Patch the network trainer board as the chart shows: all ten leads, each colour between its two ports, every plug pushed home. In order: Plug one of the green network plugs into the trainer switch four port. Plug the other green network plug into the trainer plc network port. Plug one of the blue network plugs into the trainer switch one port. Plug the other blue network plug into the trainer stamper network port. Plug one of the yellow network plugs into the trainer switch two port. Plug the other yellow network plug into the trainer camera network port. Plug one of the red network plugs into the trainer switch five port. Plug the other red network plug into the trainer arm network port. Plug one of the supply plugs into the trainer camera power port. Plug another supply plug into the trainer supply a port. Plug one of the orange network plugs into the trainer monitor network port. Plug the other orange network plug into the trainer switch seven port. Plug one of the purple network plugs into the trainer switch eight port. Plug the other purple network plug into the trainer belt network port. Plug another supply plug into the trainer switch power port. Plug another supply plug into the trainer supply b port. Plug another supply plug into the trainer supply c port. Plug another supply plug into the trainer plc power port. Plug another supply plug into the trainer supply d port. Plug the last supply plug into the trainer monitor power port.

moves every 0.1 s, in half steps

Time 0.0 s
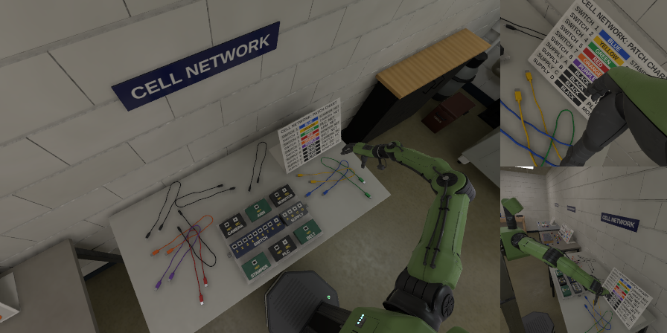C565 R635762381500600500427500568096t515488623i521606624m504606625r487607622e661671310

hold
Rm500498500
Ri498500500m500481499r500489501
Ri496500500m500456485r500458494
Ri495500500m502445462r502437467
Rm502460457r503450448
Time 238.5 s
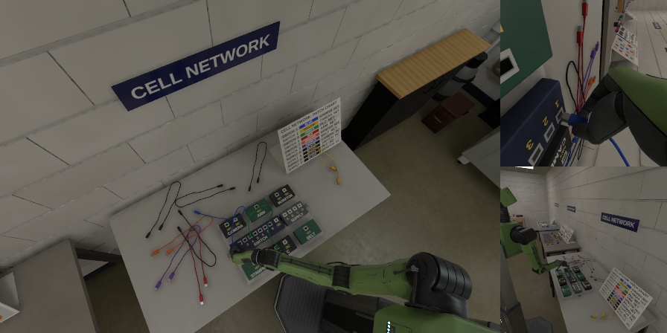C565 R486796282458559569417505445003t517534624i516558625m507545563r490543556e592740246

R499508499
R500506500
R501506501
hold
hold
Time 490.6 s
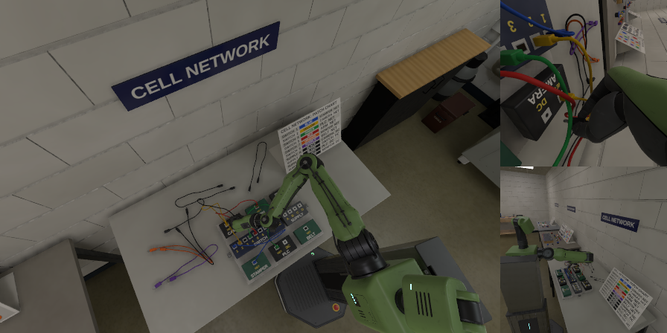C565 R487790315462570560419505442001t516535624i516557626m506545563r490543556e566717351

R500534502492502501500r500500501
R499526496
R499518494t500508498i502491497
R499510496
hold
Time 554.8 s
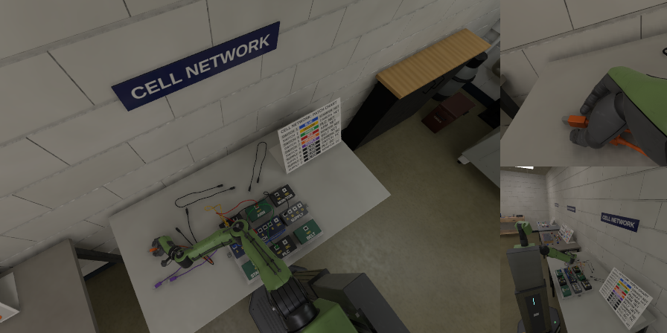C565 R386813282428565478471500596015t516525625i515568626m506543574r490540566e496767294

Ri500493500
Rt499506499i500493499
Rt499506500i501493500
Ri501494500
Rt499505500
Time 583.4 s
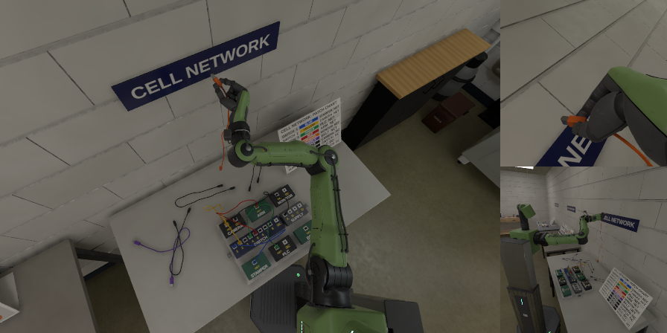C565 R481633379431494572571475566001t516535625i516556626m507545563r489543556e562673335

R482524512501502476500
R478530514503502472500
R478530514503502472500
R480530513503500472500
R483532511503502472500
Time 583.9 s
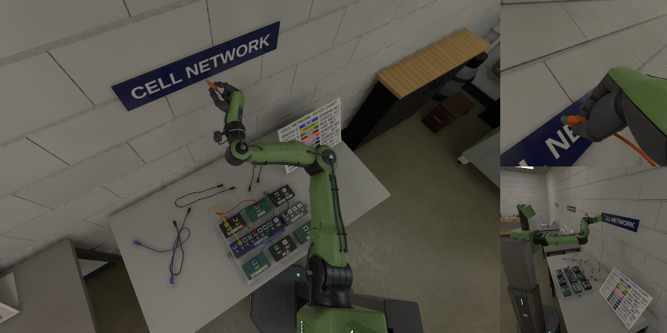C565 R476641383432510573563457564001t516535625i516556626m507545563r489543556e561674335

R483532511503502472500
R483532511502500470500
R486534512500500471500
R486534512501500473500
R488534510503502472500
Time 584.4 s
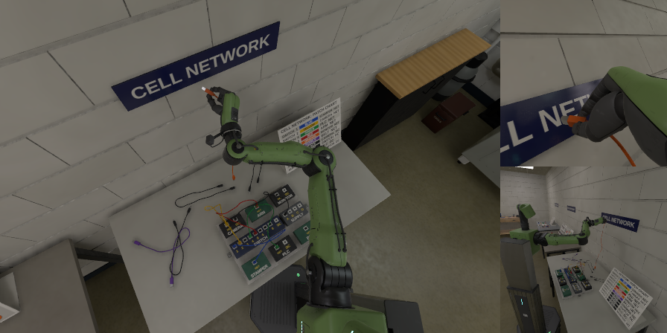C565 R472652387438526574550440563001t516535625i516556626m507545563r489543556e560676335

R488532508505502471500
R488532508503500472500
R489534509503500472500
R491536511503500472500
R492536510503502472500
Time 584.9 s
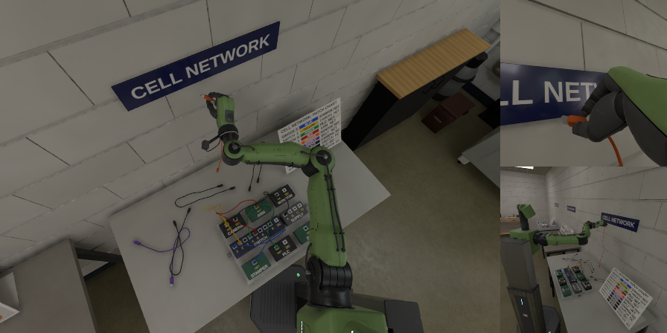C565 R469661390448539576532427560001t516535625i516556626m507545563r489543556e560676335

R496540505502502470500
R499544503502504467500
R501550502502506467500
R504552502503506465500
R506554501502506463500
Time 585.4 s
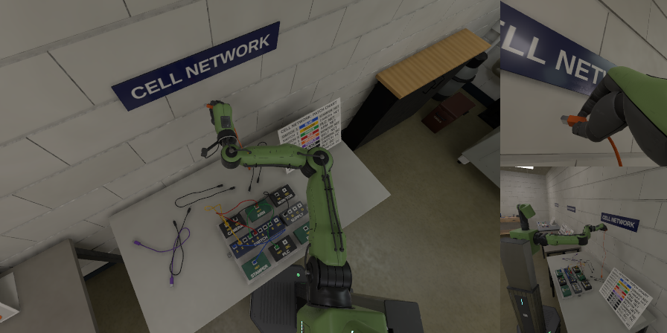C565 R470675391465551579510418557001t516535625i516556626m507545563r489543556e559678335

R509556499500506464500
R514556496500508464500
R520556494500510464500
R524556489498512465500
R527556487498512465500
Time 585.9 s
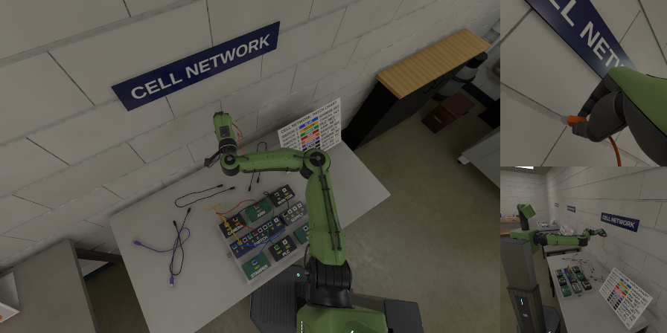C565 R475690390490558581487419557001t516535625i516556626m507545563r489543556e558681335

R532556486500514467500
R536556481500514467500
R539554479497514466500t501515495i503485495
R541554478496514464500t501518494i503483494
R541554475496512464500t501515495i503485495
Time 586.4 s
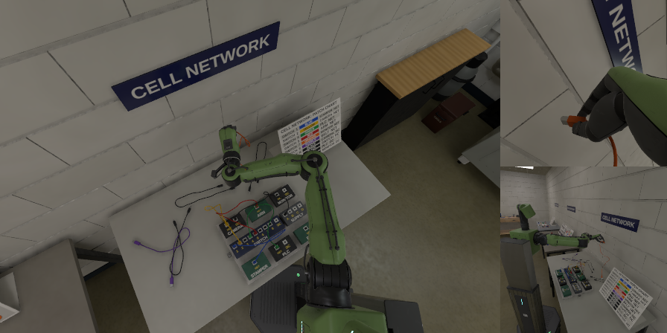C565 R486706385519557580469427561001t516535625i517556626m507545563r489543556e558685336

R541558475496510464500t501513496i502487495
R543560474494510466500t501514496i502486495
R542562472493508464500t501516495i501484494
R542564472491506465500t501514496i501486495
R544568473491504465500t501516495i502484494
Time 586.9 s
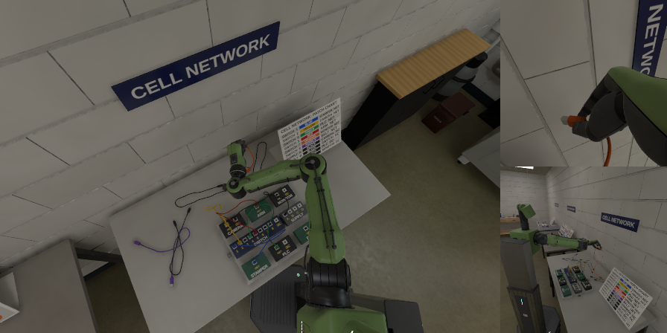C565 R498722378544551574452443567001t516535625i516557626m507545562r489543556e560690335

R546568472488502464500t501514496i503486495
R545568470487502466500t501516495i503483494
R547568469487500466500t501519493i503481492
R548570471487498466500t501516495i502483494
R549562472487498466500t501514495i503486495
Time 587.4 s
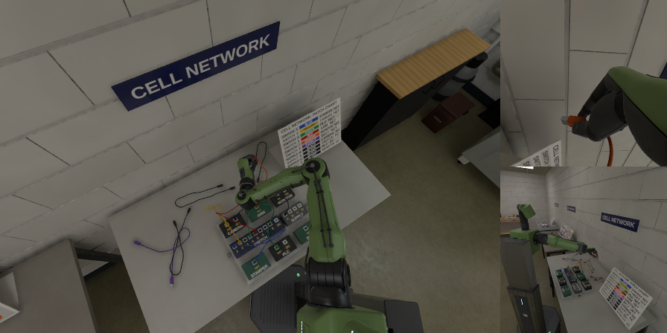C565 R512741370559541570437469571001t517535625i516556626m507545562r489543556e564697334

R548558471485498467500t501516494i503484494
R545550470485498467500t501518493i503481492
R543546471484498465500t501516495i502483494
R537540473484498465500t501514496i503486495
R533534474483498468500t500513496i502487496
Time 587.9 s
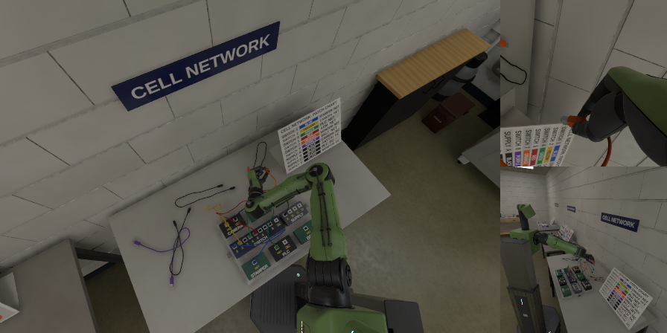C565 R524754362569529566430501572001t517535625i516556626m507545562r489543556e570704332

R527528475483496468500
R521524477483494468500t501513496i502487495
R516522477482494469500
R512520478483494471500
R507516478483492471500
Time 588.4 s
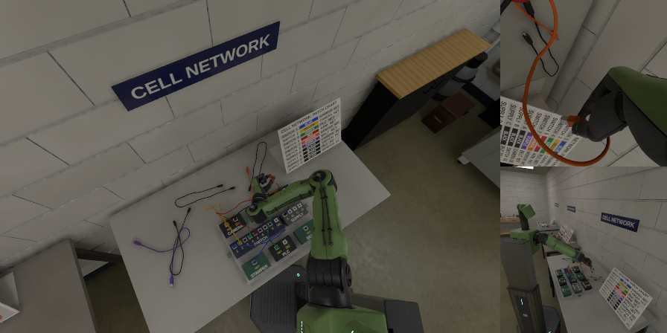C565 R530760356573518566432533565001t517535625i516557626m507545563r489543556e574712329

R505516478482490469500
R503516479482488469500
R501514480482488473500
R501508487490492485500
R499502496497498495500
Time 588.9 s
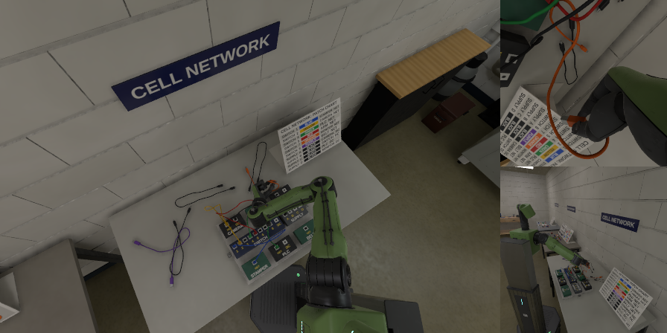C565 R531764351569511571437558552001t517535625i516557626m507545563r489543556e577719326

hold
hold
hold
hold
hold
hold
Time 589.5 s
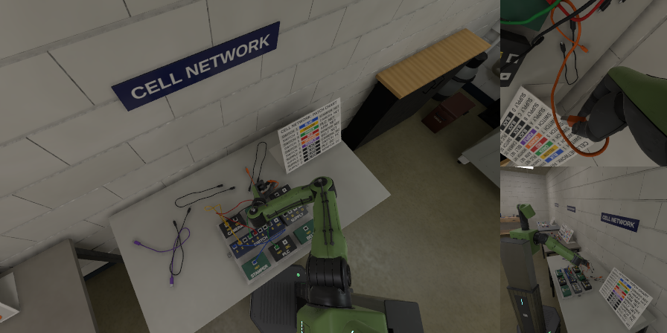C565 R531764351570511571438558552001t517535625i516557626m507545563r489543556e576720325

R506512498502506513500
R513524498504510528500
R515530497505514533500
R515530497503514534500t500514495i502486495
R515530497503514534500t500513496i502487496
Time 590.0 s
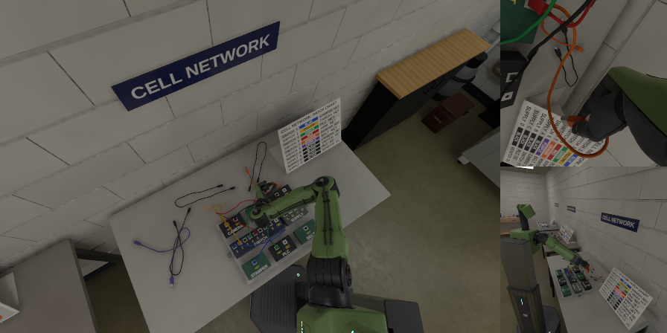C565 R534770350572525565432541560001t517535625i516556626m507545563r489543556e579718326

R513528498503514534500t500514496i502486495
R512528497503516534500t500512496i502486495
R512528497503516534500
R515528497503516534500
R515528497503516534500
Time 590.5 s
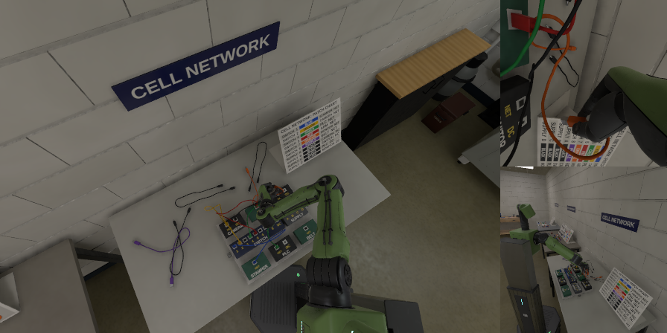C565 R537779350570546556432517571001t516534625i516556626m507545562r489543556e582716326

R512528497500516533500
R512528497499516532500
R513532498498516530500
R514536500497516528500
R508534502496512519500
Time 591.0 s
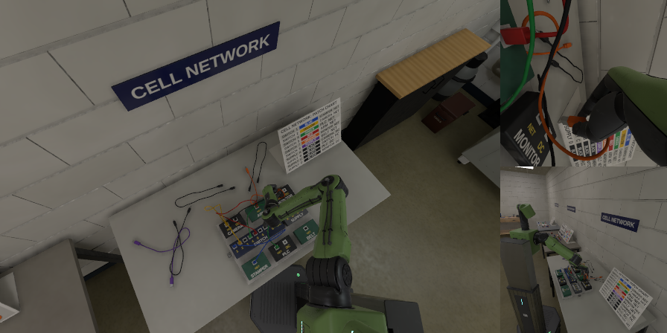C565 R541788349561565545441498581001t516534625i516556626m507545562r489543556e585715325

R506530501494506509500
R500526500493502504500
R500520500495500503500
R500510500
hold
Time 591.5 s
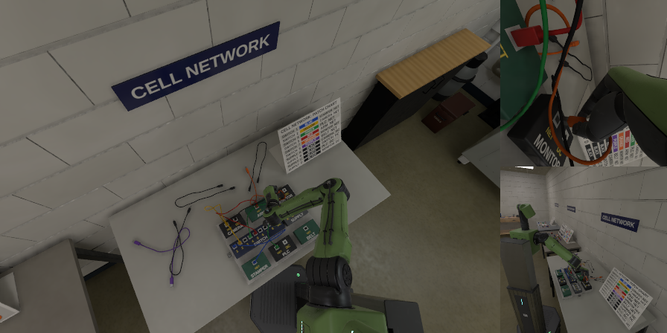C565 R541794349559570540444499583001t516534625i516556626m507545562r489543556e587718323

R499500498500500500500
hold
hold
R500504500498500501500
R501508502
R501508502498500501500
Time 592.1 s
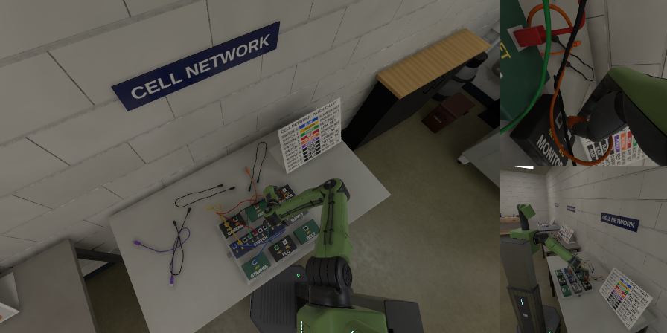C565 R541796349558571540444500583001t516534625i516556626m507545562r489543556e587718323

R500508500498500501500
R499508498
R502506499498502501500
R502504499
hold
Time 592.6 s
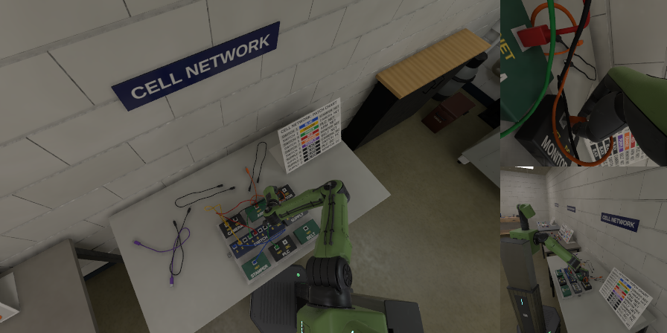C565 R541797349558572538445500583001t516535625i516556626m507545562r489543556e588720322

Rt502516495i503485494
Rt502518494i503483493
Rt502520493i503481492
R502502499t503528488i505473487
R503506501t505536483i508465481
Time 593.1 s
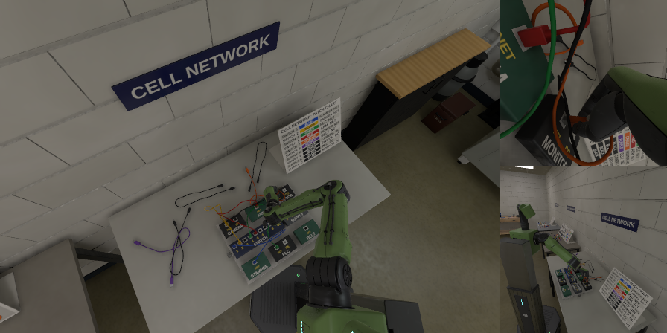C565 R541797349558572538445500583000t516535625i516556626m507545562r489543556e588720322

R504510499497500499500t505536482i508465480
R504512499
R504512499497500499500t503535482
R506514498
R507514500497500502500
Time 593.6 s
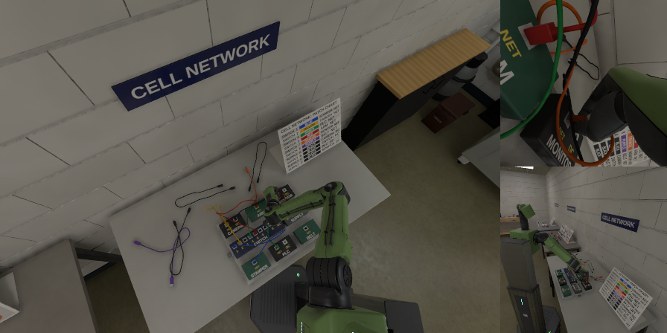C565 R542799349558573537445502583000t515537624i516557626m507545563r489543556e588721321

R509516499
R509516499497502499500
R506514498
R507514500497500499500
hold
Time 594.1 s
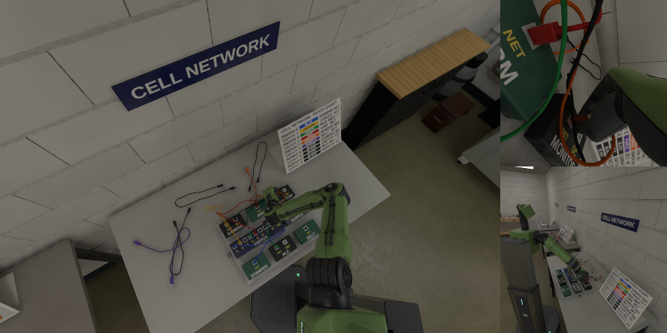C565 R542800349558573536445502583000t515538624i516558626m507545563r489543556e589722320

hold
R503504501
R500498500500500500500
R500498500
R499498498
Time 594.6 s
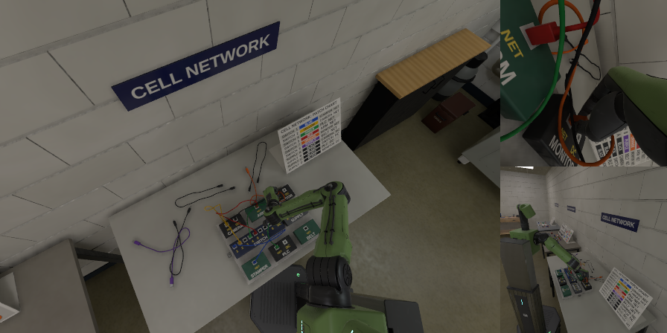C565 R542800349558573536445502583000t516537624i516558626m507545563r489543556e588721321

R499502498t503527488i506469485
R502504499t502521492i505475490r500500499
R502502499t502525490i505472487
R500500500t503526489i506470486r501500500
Rt502518492i504478490m500500502r500499503
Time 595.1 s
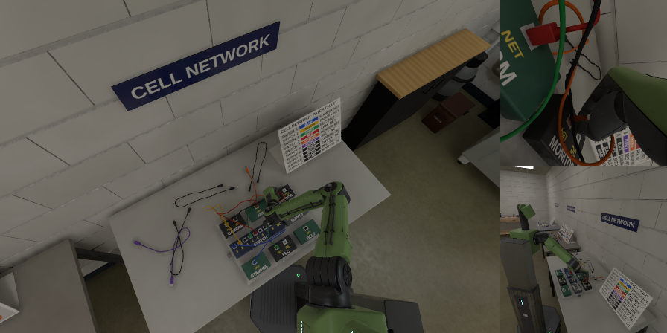C565 R542800349558573536445502583000t515537624i516558626m507545563r490543555e588721321

Rt500504498i501494497m500498507r500499505
Rt500494500i499505499m500499507r500497507
Rt499492500i497507499m500498508r500499506
Rt499492500i498506499m500498504r500499505
Rt499496500m500499503r500499504
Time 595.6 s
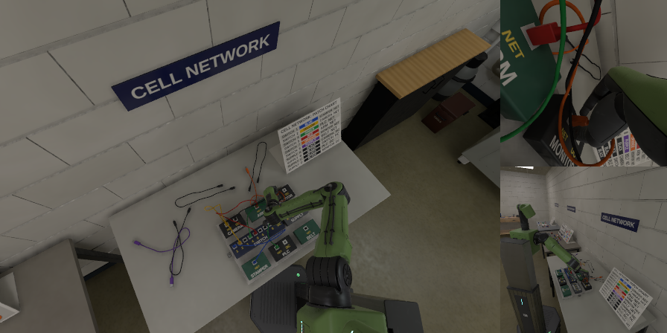C565 R542800349558573536445502583009t515529624i515564625m507542573r490541564e588721321

Rt500499500i500501500m500501502
hold
hold
R492488496502500499500i500499500
R487474492506502501500
R487460492511506509500
